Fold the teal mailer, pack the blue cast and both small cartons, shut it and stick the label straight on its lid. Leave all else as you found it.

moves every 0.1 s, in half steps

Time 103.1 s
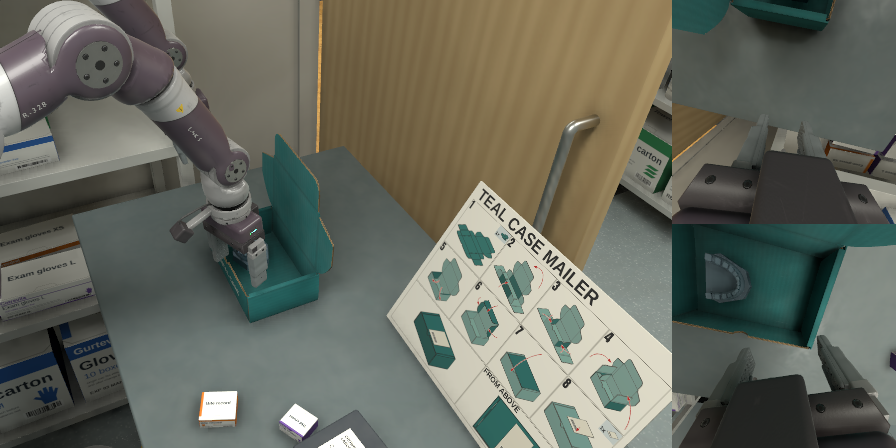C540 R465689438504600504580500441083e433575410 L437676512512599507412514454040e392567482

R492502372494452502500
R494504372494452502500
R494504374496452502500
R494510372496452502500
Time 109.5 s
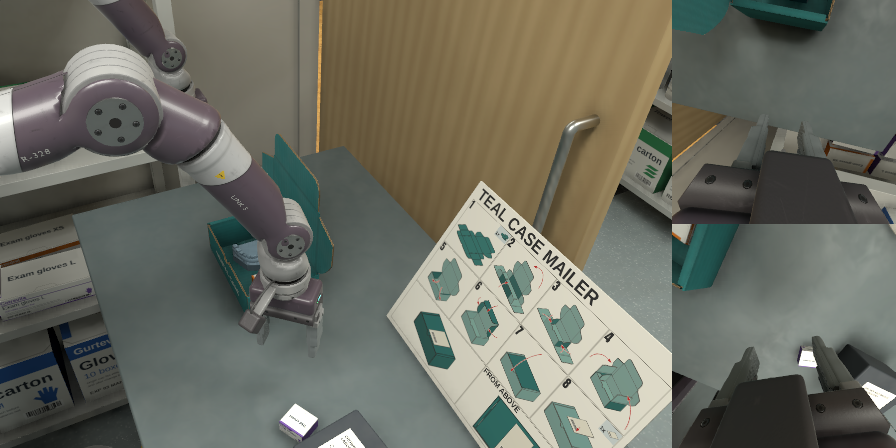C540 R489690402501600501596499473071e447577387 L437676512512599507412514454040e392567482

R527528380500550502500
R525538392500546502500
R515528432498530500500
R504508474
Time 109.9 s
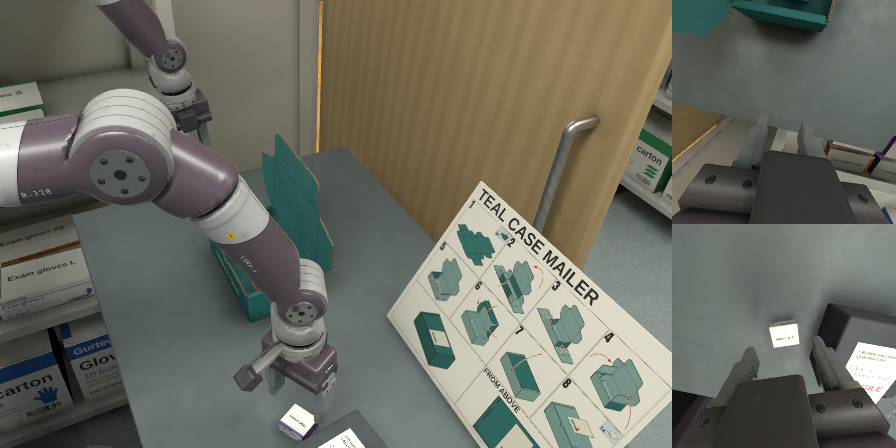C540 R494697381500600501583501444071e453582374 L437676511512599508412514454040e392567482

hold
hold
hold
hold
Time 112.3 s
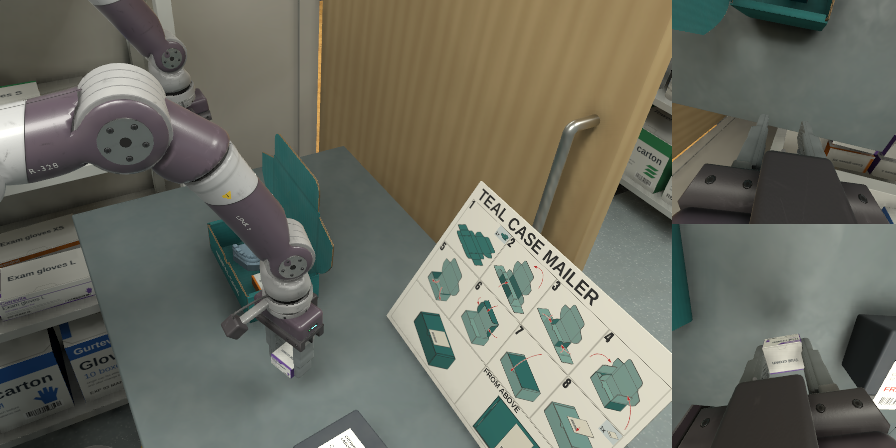C540 R489695401501600500574499433043e450581385 L437676512512599507412514454040e392567482

R471472606502520500500
R471472608504520498500
R467478608504522498500
R463482606504522500500
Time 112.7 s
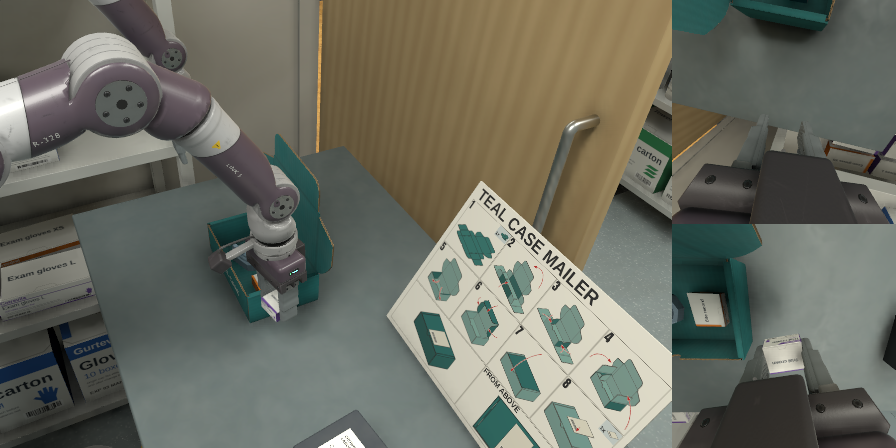C540 R483690424502600500562499422043e443579398 L437676512512599508412514454040e392567482

R461490606502522500500
R463496608502522500500
R475504610504520498500
R487508602504518498500
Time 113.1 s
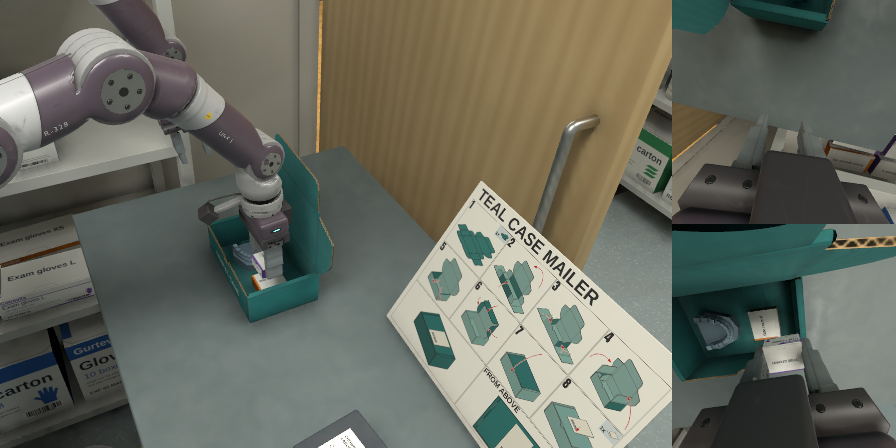C540 R477690447503600501549499413043e438583411 L437676512512599507412514454040e392567482

R493506564502512500500
R496502522502504500500
R498498502
hold
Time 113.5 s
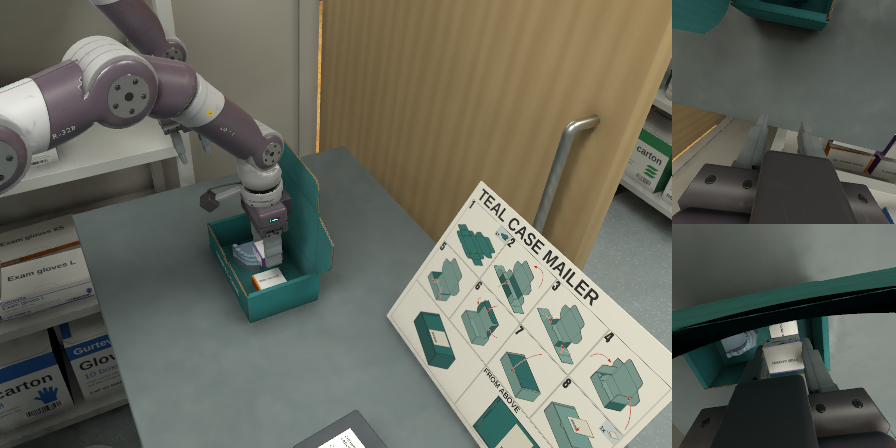C540 R476691453503600501546500411043e437587415 L437676512512599507412514454040e392567482

R500502498
R500528498
R502552498
R500558498502500500500
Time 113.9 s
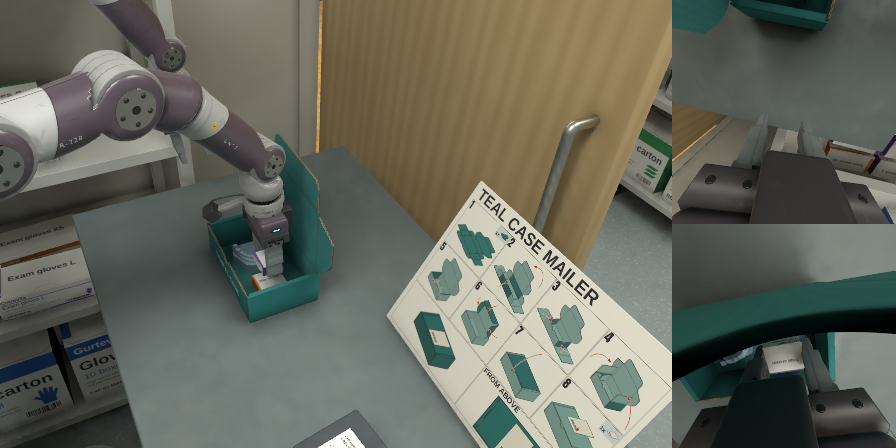C540 R477698453503600501546500411043e438592416 L437676512512599507412514454040e392567482

R500550498
R498532496502500498500
R498520496500500498514
R498508498
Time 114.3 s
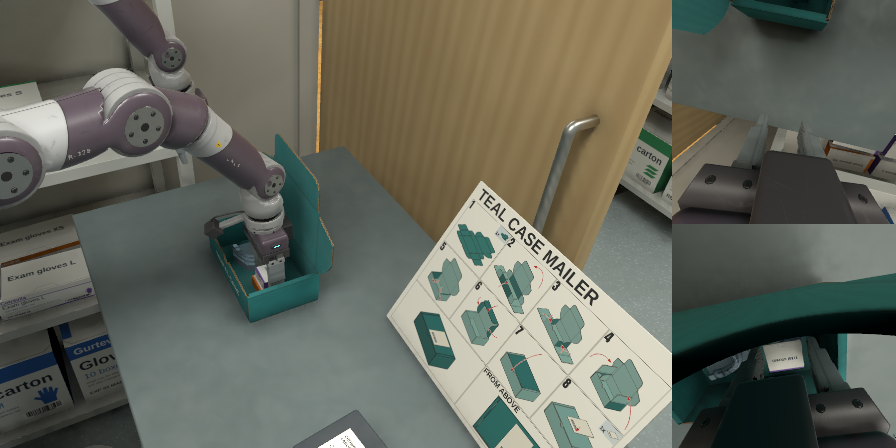C540 R476705453503600501546500411057e439598417 L437676512512599507412514454040e392566482

hold
hold
R500490498502500500500
R498442498506498502500
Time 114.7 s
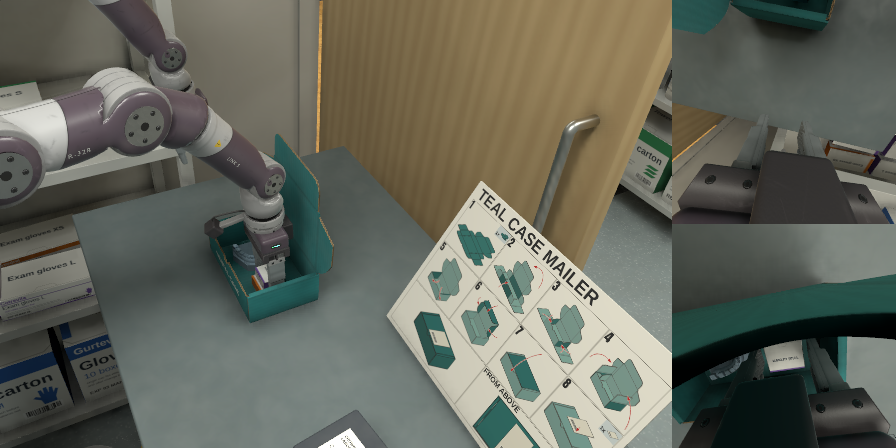C540 R477703453503600502546501411057e439598417 L437677512512599507412514454040e392567482

R500396494512492504497
R508390484512472500500
R518406472508450494496
R524426468506436490500
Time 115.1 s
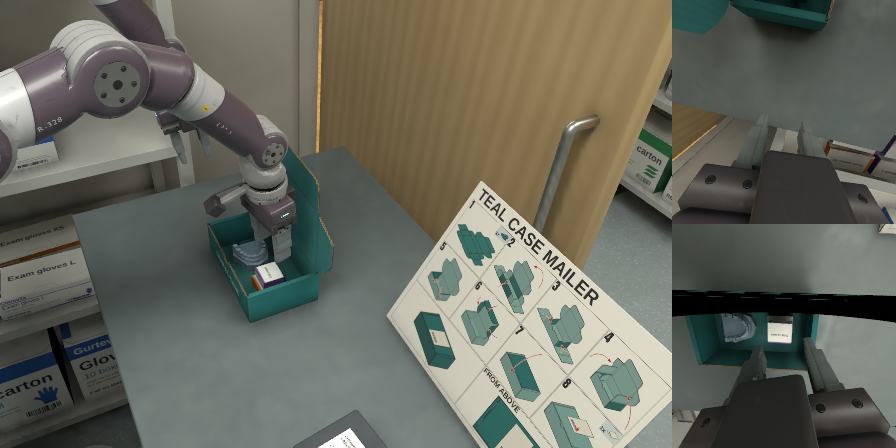C540 R480682449504599512568506427051e437580409 L436676512512599507412514454040e392567482

R526438468506432488500 L508494496
R526442468504432484500 L542478489498500496500
R526444470502432482495 L578460479496500492500
R530450472500432482500 L596450473496500490500
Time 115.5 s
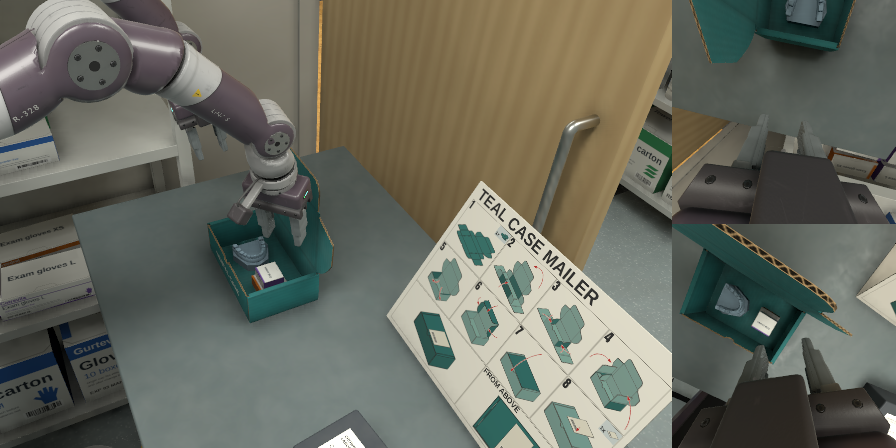C540 R485671444507598517594499465046e436571401 L446672509515599506413516454040e394567480

R536456474498432482497 L602448473494500488500
R542468479496432480500 L600448473494500488500
R548478483494434480497 L592452475494500488500
R550482485492434480500 L558470485
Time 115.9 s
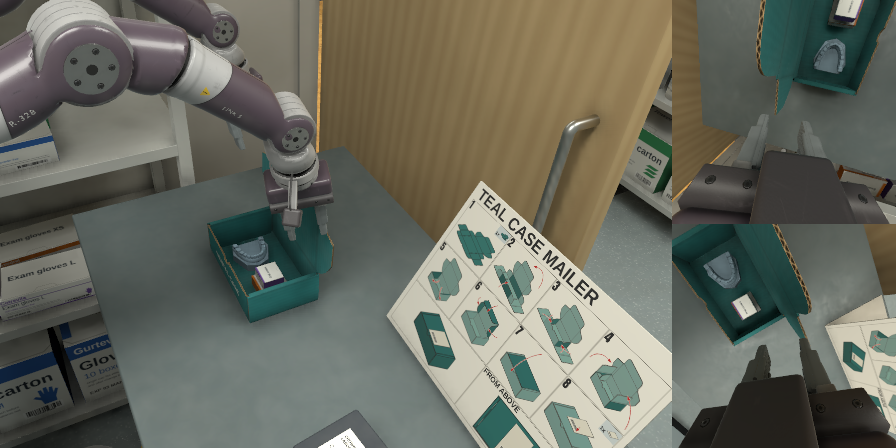C540 R496664439512597520596483522040e438569397 L469660503523597501414521453040e400570477

R548484489490440482500 L518488494
R528490492492462488500
L496498500
hold
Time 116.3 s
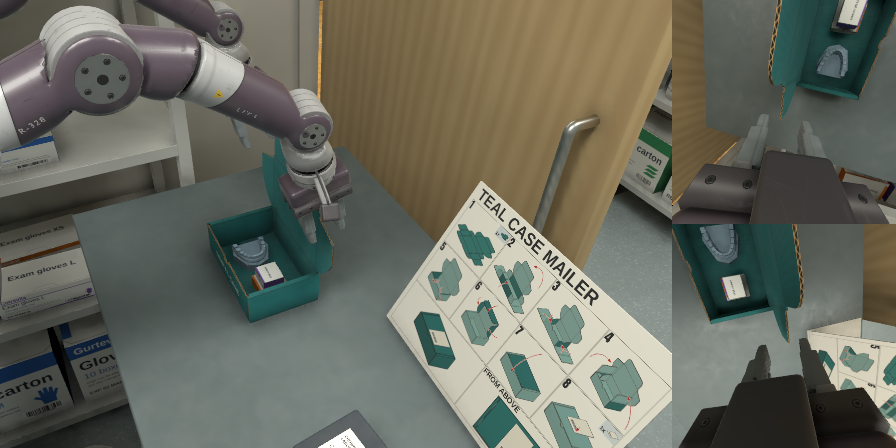C540 R502662438514597519587479545040e441571396 L470660503524597501414522453040e401571476

hold
R498498498
hold
L498498500
hold
R496496500
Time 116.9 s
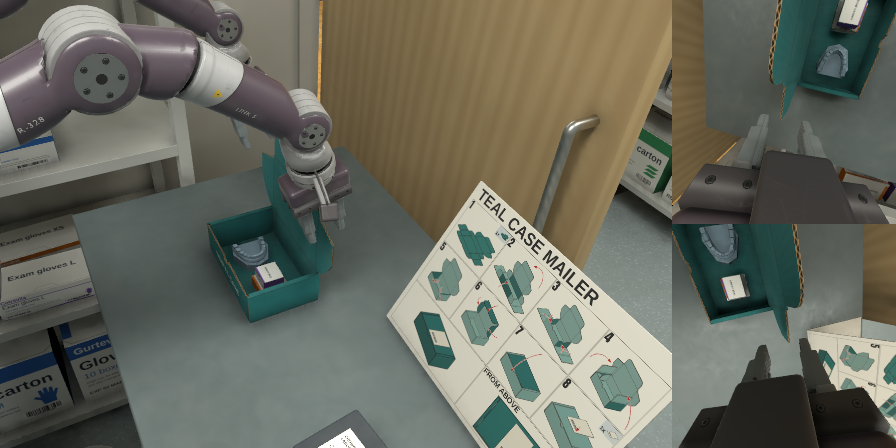C540 R501662438514597519587478544040e440571396 L470660503524597501414522453040e401571476

hold
hold
hold
R502524504500498500492 L504522498500500500492
R508548508500498500484 L510546498500500500484
